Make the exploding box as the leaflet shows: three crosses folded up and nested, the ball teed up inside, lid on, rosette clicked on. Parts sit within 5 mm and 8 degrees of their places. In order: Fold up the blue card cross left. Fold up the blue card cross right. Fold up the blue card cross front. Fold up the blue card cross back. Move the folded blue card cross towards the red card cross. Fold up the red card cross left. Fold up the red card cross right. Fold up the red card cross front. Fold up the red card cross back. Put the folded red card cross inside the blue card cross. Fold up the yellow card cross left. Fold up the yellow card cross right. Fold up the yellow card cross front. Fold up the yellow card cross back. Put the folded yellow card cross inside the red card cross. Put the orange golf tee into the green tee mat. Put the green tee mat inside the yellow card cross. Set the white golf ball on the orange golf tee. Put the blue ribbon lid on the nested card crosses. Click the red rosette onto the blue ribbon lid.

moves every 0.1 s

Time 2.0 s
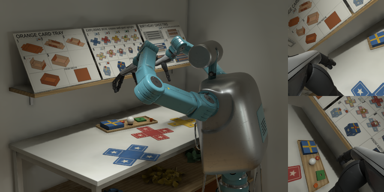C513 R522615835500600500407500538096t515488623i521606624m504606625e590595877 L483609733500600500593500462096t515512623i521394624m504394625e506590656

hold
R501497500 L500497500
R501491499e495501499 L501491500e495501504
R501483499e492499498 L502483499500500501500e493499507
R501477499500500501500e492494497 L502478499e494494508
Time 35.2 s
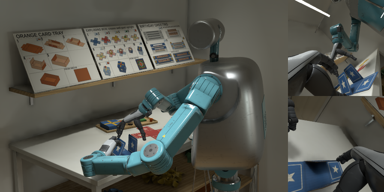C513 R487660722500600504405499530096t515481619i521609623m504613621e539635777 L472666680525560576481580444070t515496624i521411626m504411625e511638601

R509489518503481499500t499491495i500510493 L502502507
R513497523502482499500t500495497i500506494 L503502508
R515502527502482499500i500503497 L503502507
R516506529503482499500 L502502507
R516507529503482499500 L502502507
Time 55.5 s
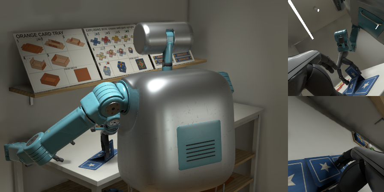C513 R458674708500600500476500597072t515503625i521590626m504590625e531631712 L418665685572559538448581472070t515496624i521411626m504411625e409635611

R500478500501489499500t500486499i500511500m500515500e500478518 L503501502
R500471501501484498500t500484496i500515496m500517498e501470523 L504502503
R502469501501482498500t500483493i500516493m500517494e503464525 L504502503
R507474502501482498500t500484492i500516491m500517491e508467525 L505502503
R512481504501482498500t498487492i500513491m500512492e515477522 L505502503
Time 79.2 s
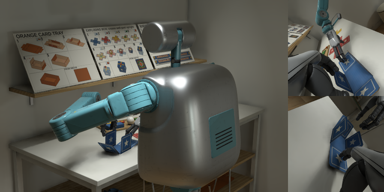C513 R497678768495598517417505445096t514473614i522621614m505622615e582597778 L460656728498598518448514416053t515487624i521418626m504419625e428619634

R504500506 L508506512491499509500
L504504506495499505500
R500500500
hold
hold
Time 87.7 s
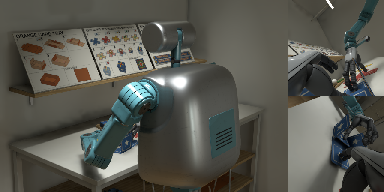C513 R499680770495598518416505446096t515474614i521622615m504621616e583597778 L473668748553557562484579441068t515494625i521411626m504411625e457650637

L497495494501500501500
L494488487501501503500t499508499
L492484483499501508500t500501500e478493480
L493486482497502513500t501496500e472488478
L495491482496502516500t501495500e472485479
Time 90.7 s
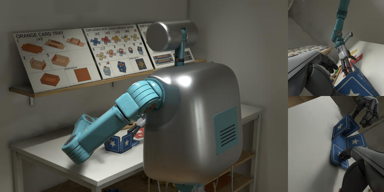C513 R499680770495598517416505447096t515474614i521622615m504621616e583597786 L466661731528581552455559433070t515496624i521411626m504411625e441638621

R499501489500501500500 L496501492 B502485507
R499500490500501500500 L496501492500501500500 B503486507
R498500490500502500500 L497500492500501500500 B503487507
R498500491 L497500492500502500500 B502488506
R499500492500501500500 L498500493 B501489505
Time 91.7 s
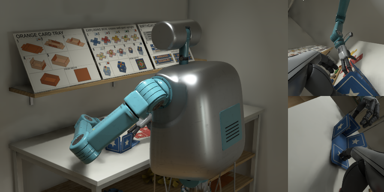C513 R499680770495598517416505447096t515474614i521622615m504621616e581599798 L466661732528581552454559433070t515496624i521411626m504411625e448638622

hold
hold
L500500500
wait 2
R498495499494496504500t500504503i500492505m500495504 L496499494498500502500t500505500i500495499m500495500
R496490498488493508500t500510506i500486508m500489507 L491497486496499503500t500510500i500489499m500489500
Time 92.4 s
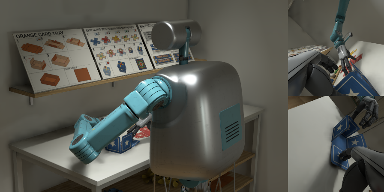C513 R499679770493599514417501444096t515474615i521620616m504621617e582598797 L465661731527581551454558433072t515497624i521410626m504410625e447637621

R494488499486493510500t500512507i500485509m500488508e512505498 L486495479494499505500t500515499i500489500m500485500
R493489500486492510500i500487506m500487506e513517496 L483493474492499507500t500516496i500484496m500483497
R494491500486492510500i500488503m500488503e509519496 L480493470491499508500t500516494i500483493m500483494
R494491499485492511500t500503501i500490501m500488501 L479495468490499509500t503517491i500482490m500485492
R494492499485492511500t500506502i500491500m500488500 L482501471489498509500t502513493m500489493
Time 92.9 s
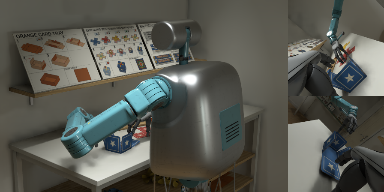C513 R495673768474596485428471437096t515486622i521598625m504601625e587605796 L455659716514591539449541424096t516521619i521385619m504385620e442627610

R494493499486492511500t500509502i500494500m500489500 L486508477488498510500t499507495
R494494499486491510500t500508502i500494500m500495500 L491518485488499510500t498502498i500498498
R494495500485491510500m500496500e492528491 L495526491488499510500
R494497500485492511500t500507500e490533488 L499529497489498510500
R495499500486493510500t500506500e487533487 L502529501489498510500
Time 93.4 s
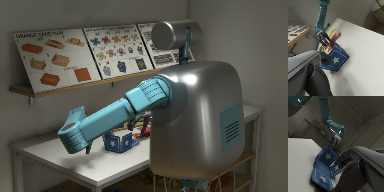C513 R491670767461581456447441439078t515497624i521590625m504590625e584619792 L450669707496598519446514417096t515528614i521379614m504379616e440623609

R494500501486492510500t500505500e481532485 L504526505490499508500
R494501501486492510500i500498500m500499500e476531483 L505521507492499507500
R494502501486492510500t500507501i500495501m500497500e471529481 L505515508494499506500
R495502500487492509500t500503500i500500501m500500501e467524481 L505510506496499504500
R496502499492495505500i500502500m500501500e477514487 L503505504498500502500
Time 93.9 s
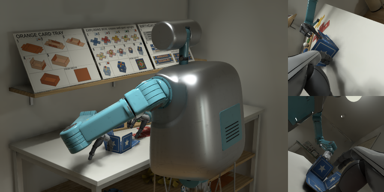C513 R488669767455558432469418451067t515505625i521587626m504588625e570635783 L452680710483598505448496415096t515528614i521379614m504379616e440626617

hold
hold
hold
R499501499500500500500 L501505502
R498501497499500500500 L502509504
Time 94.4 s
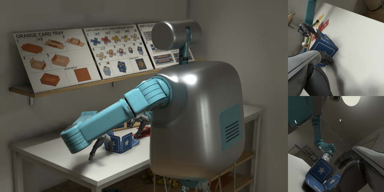C513 R487669766456556430470417453070t515504624i521590625m504589625e568636781 L452681711483598505447495415096t515528614i521379614m504379616e440627618

R498501496e500506495 L502509504
R498500496e501506495 L502507503
R497500496e500505496
R497500497e500504496 L501505500m501499500
R497495497498500502500e501505495 Lm501498500
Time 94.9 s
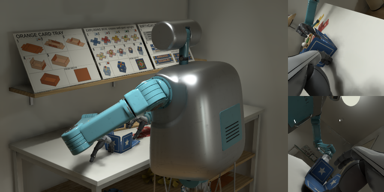C513 R486669764456555429470417453070t515504624i521590625m504589625e568639779 L453683712483598507447497415096t515528614i521379614m503379615e441628619

R498489496496500503500e502506494
R498486496496500502500e503507494
R497485496e504506495
R495484493501500499500e506504497 Lm502498501
R493484490504500498500 Li501500501
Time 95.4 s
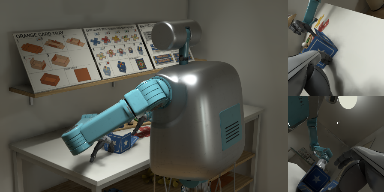C513 R484662761455552428472415456071t515504624i521590625m504589625e569642777 L453683712483598507448497415096t515528614i521379614m504378615e441628619

R491485487508500496500 Lm502498501
R490486484510500493500
R488487482509500491500
R486489482507500491500
R486492482505500491500
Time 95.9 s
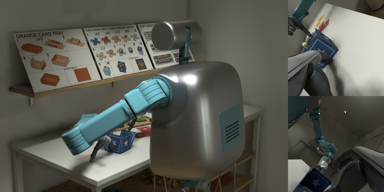C513 R479655753463568437461427443071t515504624i521590625m504589625e570637780 L453682712483598507448497415096t515528614i521379615m504378616e441628619

R486495482503500491500 Li500500499m501499500
R486498482499500493500t500501501 L500505499
R487501484495500496500 L500504498
R490504488490501500500t501498500 L499504497
R492505491485502503500t500495500 L499504497
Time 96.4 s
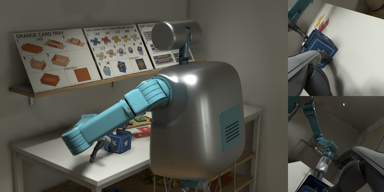C513 R472653745470569434454429446064t515510625i521590625m504589625e564638779 L452683712483598507448497415096t515528614i521378614m504376615e441628619

R494507494483503505500t500492499e497516484 Lm502501500
R495509495484503505500t500490499 Lm502503501
R494512493492502501500t500488499
R493514489499500498500t500486499 Li500502501m502504501
R492517487t500483499 L499503498m502505502
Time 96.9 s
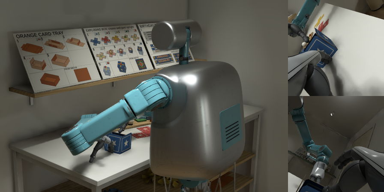C513 R468655740465554424456419462065t516510624i521590625m504589625e561644773 L452683712483598507448497415096t515528614i521378613m504375614e441628618

R491518486 L499503497i501502502
R491516486t499495500 L498503496m501505502
R492517487t499499500 L497503495
R493519490t499501500 L496502494i501503502m501506503
R495519492t500503500 L496501493
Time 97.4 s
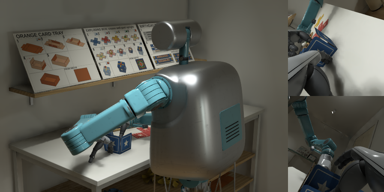C513 R464665733466554424456419462077t515497624i521590625m504589625e556647767 L452683710483598507447497415096t515528614i522377614m505377615e441628617

R497512495t500504500 L497501494i500504502
Rt500504501 Lm500505502
R500502500t500502500
Rt500501500 Li500502500
Li500501500m500503501
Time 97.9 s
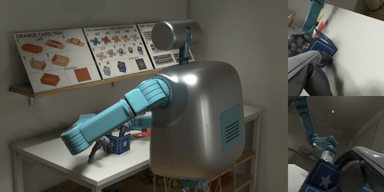C513 R463668732466555424456419462071t516504624i521590625m504589625e555648765 L451682709483598506447496415096t515528614i521380615m505379616e441627616

Rt499500500
hold
hold
Li499500500m500502501
hold
hold
Li500499500
Rt499500501 Lm500502501
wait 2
Rt499500500 Li501500500
hold
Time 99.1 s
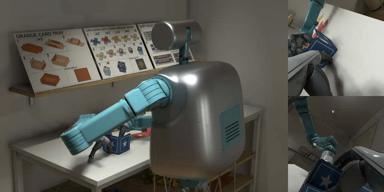C513 R463668732466555424456419462070t515505625i521590625m504589625e555648765 L451682709483598506447496415096t515528614i521379614m504379616e441627616

R500500501t500498499i500497500m500497500 L499501499499500500500t500497502i501504503m500503503
R503494505502500500500t500504499i500491500m500492500 L498492498502501497500t500493505i500509506m500508506
R507487510505500500500t500509499i500487500m500488500 L497481496506501493500t500488507i500513508m500512508
R511485512509499501500t500511500i500488500m500488500 L497472496511502490500i500513507m500513507
R513487512513499503500t500512500i500488500m500488500e516487521 L496469495513503488500t500493503i500512505m500513504
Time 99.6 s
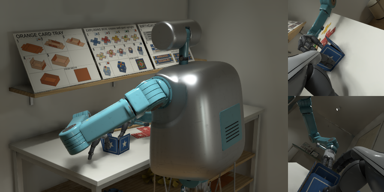C513 R467663737465562430457423453047t515514624i521576625m504576625e559646770 L450673708495598518446512417096t515517621i521393623m504392624e440625611

R513492513516499503500t500511500i500495500m500495500 L494470492513503488500t500496502i500511503m500512502
R513496514518499502500t500509500i500495500m500495500 L491472488513503488500t500496502i500509501m500511500
R514497514518499501500t500502500i500496500 L488475484513503487500t500492503i500509501m500512500
R513494514518500500500t501514496i500487497m500492498 L485479481513503487500t500489502i500506500m500505500
R508487509516501495500t500501500i500499500m500499500 L484481478513503487500i500506500m500505500
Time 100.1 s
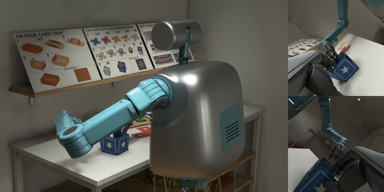C513 R473661744464580451459440432028t515525624i521566625m504569625e568637780 L446660702516591538447541426085t515507624i521406625m504408625e443623600

R503481503514502490500t501512498i500494499m500497499 L483482476513503487500t500491500i500504500
R500480500514503489500t499495502i500506502m500503501 L482483476513502487500t500495500
R499484500514503488500 L482483477513502488500t500495500e505502492
R500491501514503488500m500502501 L483483477513503488500i500503500m500502500
R500498502514503488500t500497500i500502500 L484484478512503488500t500489501i500508500m500505500
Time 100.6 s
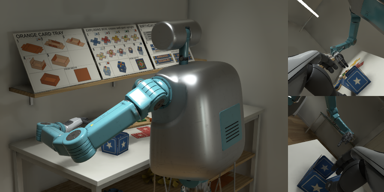C513 R475654746483596479444473422029t515525625i521569626m504569625e564625788 L436648689540570559458571443071t515497624i521412625m504411625e446625594

R501506502513503488500 L487486481510503490500t500498500i500502500m500501500e506512504
R501511502511503490500 L490490486508502492500i500497500m500499500e506514506
R500509502507501494500 L494495492505501495500
hold
R500500500
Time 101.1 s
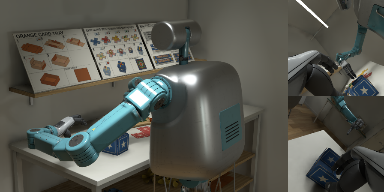C513 R476657748495600492440491421030t515524624i521569626m504569625e559621789 L433644684548559565465580452070t515495624i521411625m504411625e449629595

hold
hold
hold
R496502495501500500500t500505500i500494500m500495500
R492506490502499499500
R494511492t500505500i500494500m500495500
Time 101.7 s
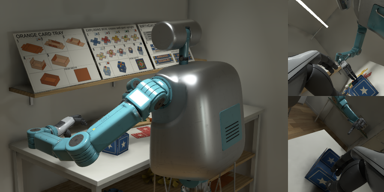C513 R474659745496600494441492420021t515528624i521564626m504565625e556621788 L433644684548560565465580452070t515496624i521411625m504411625e448629595

R498515497t500504500i500494500m500495500
R500513500t500504500i500494500m500495500
R500507500t500504500i500494500m500495500
R500503500t500504500i500493500m500494500
Rt500504500i500493500m500495500
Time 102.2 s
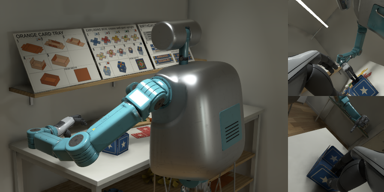C513 R473663745496600494441492420007t515534624i521555626m504557626e556623787 L433644684548560565465580452070t515496624i521411625m504411625e448629595

Rt500504500i500494499m500494499
Rt500504500i500496499m500494500
Rt500504500
Rt500502499i500498499m500500499
Rt500507498i499494498m500500499
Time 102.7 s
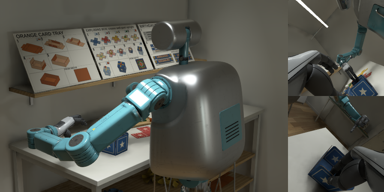C513 R473664745496600494441492420000t515537624i521551625m504552625e556623787 L433644684548560565465580452070t515496624i521411625m504411625e448629595

R500498500t501511496i499491497m500498498
R500490500500501500500t501512495i499491496e500493503
R500480500500502500500t501512496i499490496m500495498e499488505
R499470501500503500500
R497464504500503500500i499491497
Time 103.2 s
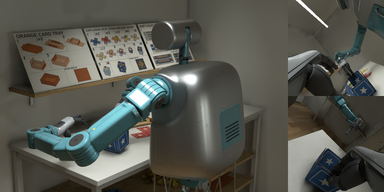C513 R473654745495600494438492422000t515538624i521549625m504552625e556619789 L433644684548560565465580452070t515496624i521411625m504411625e449629595

R492467514500504500500
R486475524500504500500
R481487531500504499500
R479496534500503499500
R479500536501503500500
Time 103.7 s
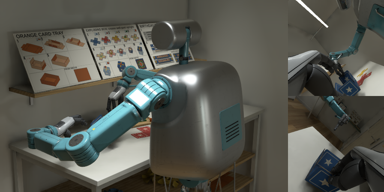C513 R465645760496600494433493426000t515538624i522549625m504552625e550613789 L433644684548560565465580452070t515496624i521411625m504411625e449629595

R480500534501504500500
R482502530501504500500
R486505525501503500500
R491508516t502513495
R495510508501502501500
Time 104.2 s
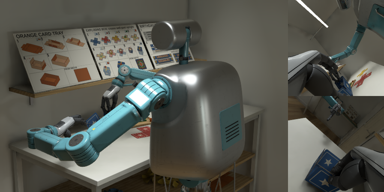C513 R457647773496600495429494430000t515538624i522549625m504552625e544611787 L433644684548560565465580452070t515496624i521411625m504411625e449629595

R498507503
hold
hold
R500500500
R500503500
R498514499497502500500
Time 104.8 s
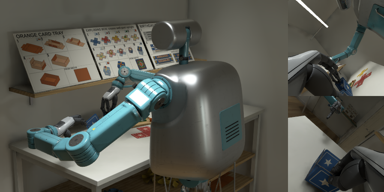C513 R457649774495600496428494431000t515538624i522549625m504552625e544612787 L433644684548560565465580452070t515496624i521411625m504411625e449629595

R497526498495503500500
R499527500e503511497
R502522502e504507499
R503518503
R501515501
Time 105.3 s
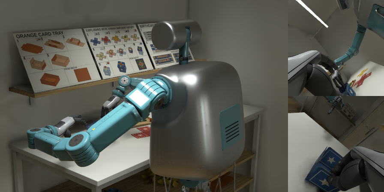C513 R457661774495600492427491433000t515538624i522549625m504551625e545618785 L433644684548560565465580452070t515496624i521411625m504411625e448629595

R500509500
hold
hold
hold
Rt501506498i499496498m500498499
Rt499500500i500501500m500499500
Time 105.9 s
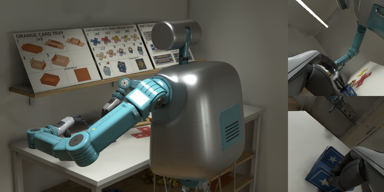C513 R457663774495600492427491433000t515538624i521549625m504552625e545619785 L433644684548560565465580452070t515496624i521411625m504411625e448629595

Rt500499500m500501500
Rt500499500i500501501m500502500
Rt500498500i500501501m500503500
Rt500497500i500502500m500503500
Rt500492500i500511500m500509500
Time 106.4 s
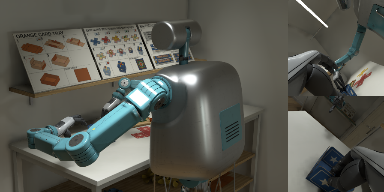C513 R457663774495600492427491433003t515535624i522551626m503554625e545619785 L433644684548560565465580452070t515496624i521411625m504411625e448629595

Rt500487500i500518500m500514500
Rt500483500i500519500m500516500
Rt500485500i500517499m501515500
Rt501492500
Rt501498500
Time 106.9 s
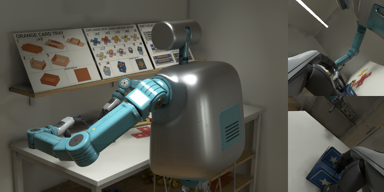C513 R457663774495600492427491433044t515516624i522575625m504575625e545618785 L433644684548560565465580452070t515496624i521411625m504411625e448629595

hold
Rt500501500
R500495500500502500500
R499486499500504500500
R498483497501508499500
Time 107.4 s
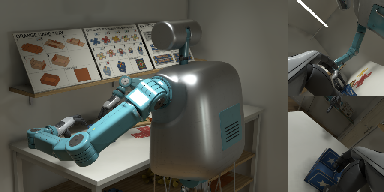C513 R457661774495600492425491435046t515516624i522577625m504577625e546618786 L433644684548560565465580452070t515496624i521411625m504411625e448629595

R496488494501512498500
R495494492501516498500
R495497492502517498500
R495498492502517498500
R495499492502517498500
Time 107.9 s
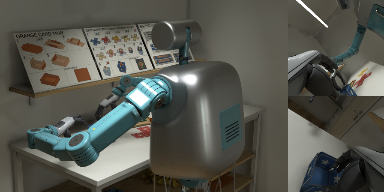C513 R454657770497600497408496461046t515516624i522577625m504577625e548616787 L433644684548560565465580452070t515496624i521411625m504411625e448629595

R495500492501517498500
R495502492501517498500e497498500
R495507492501515499500e496500498
R496516494501512499500 L500500500
R498521496501507499500
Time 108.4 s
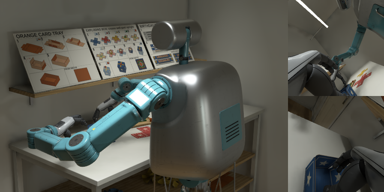C513 R452662766500600499401500487046t515516624i522577625m504577625e546617786 L433644684548560565465580452070t515496624i521411625m504411625e449629595

R499521499
R500515500500501500500
hold
hold
hold
R500500500t500494500i499506500m500507500
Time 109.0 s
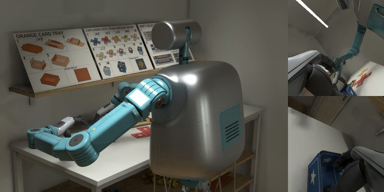C513 R452667766500600499401500488046t515516624i522577625m504577625e546620785 L433644684548560565465580452070t515496624i521411625m504411625e449629595

Rt500489500i499511500m500512500
Rt500484500i500516500m500516500
Rt500482500i500515500m500517500
Rt500482499i500517499m500518500
Rt500485497i500514498m500515499
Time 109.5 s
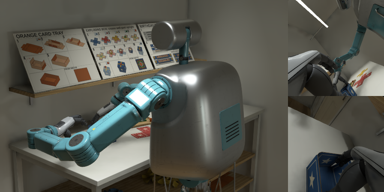C513 R452667766500600499401500488096t515492624i521602625m504602625e546620785 L433644684548560565465580452070t515496624i521411625m504411625e449629595

Ri500509498
hold
hold
hold
R500495500
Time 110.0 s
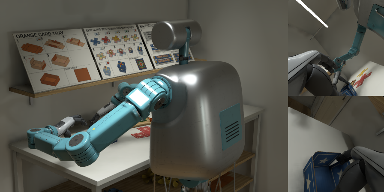C513 R452666766500600499401500488096t515486622i521607623m504608624e546620785 L433644684548560565465580452070t515496624i521411625m504411625e449629595

R500487500
R500479500
R500473500
R500476500
R500488500
